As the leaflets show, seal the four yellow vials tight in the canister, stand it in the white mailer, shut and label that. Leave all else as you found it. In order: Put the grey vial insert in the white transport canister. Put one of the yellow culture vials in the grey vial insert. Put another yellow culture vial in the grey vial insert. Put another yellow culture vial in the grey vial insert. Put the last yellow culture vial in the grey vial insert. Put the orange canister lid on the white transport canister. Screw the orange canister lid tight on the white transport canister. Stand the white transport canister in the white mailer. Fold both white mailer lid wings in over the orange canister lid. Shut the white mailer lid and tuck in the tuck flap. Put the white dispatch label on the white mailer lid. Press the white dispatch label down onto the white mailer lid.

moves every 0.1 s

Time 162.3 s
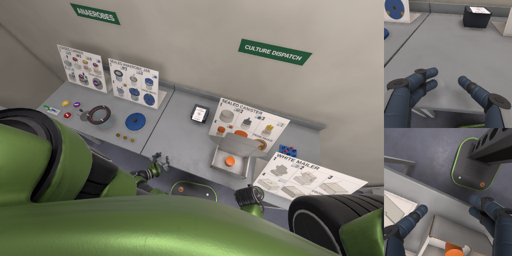C564 R572717253499600500402499480071t500456645i512544646m488543646e556631169 L451733311526551582595504468034t500526645i512475647m488475647e478651238

B437490457
B442491461
B449491465
B458492470
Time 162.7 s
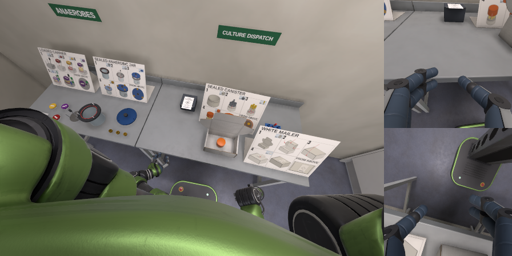C564 R572717254499600501402499480071t500456645i512544646m488543646e556631171 L451733312526550583595504468034t500526645i512475647m488475647e478651240

B468494477
B478496485
B489498493
hold
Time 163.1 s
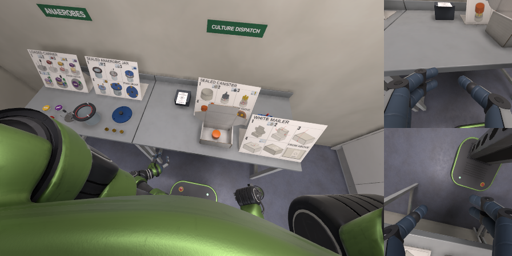C564 R572717254499600501402499480071t500456645i512544646m488543646e556631171 L451733312526550582595504468034t500526645i512475647m488475647e478651240

hold
hold
hold
hold
